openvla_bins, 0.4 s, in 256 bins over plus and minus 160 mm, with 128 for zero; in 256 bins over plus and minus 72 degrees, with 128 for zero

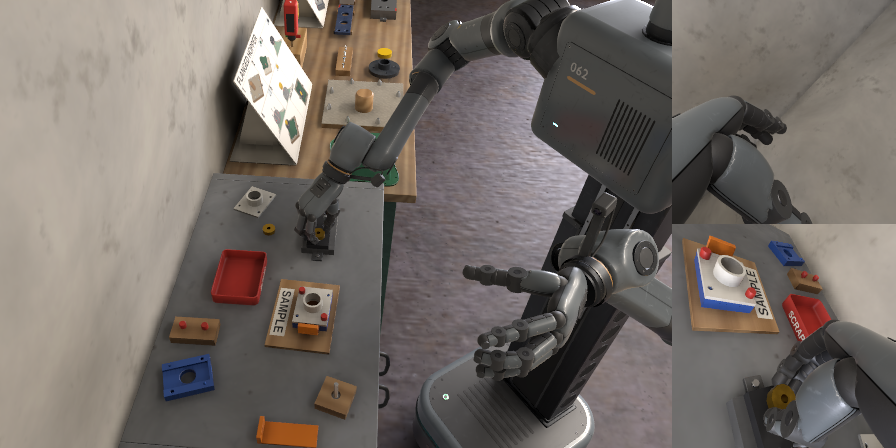R -38 20 1294, -2 70 72, -77 44 -45, 22, tips 17 27 123, 25 65 125, 6 66 125, -13 40 60. L 165 96 656, -100 1 7, 5 -61 79, 96, tips 17 13 122, 29 -106 123, 6 -107 125, -18 -107 121. Base. Camera 1890, 1 -70 -71

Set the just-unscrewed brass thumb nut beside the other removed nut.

128 126 127 129 111 111 17 128 128 128 128 128 128 128 128 128 128 129 127 128 128 128 128 128 128 255 128 128 128 128 128 128 128 128 128 128 128 128 128 128 128
